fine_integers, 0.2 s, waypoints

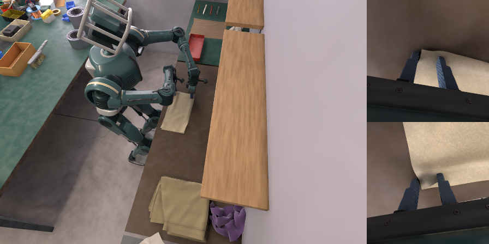R 316 160 795, 17 -4 -98, 0 -100 4, 33. L 444 158 793, 0 -4 -100, 0 -100 4, 33. Base. Camera 548 -772 1929, -9 52 -85, 98 18 0
31571,16042,79451,30865,55,2624,3274,44438,15832,79317,30978,52,-9,3302,0,0,0

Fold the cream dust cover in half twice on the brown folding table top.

31649,15727,79249,30745,70,2708,2982,44432,15511,79120,30890,-11,-72,3131,5,-5,-1
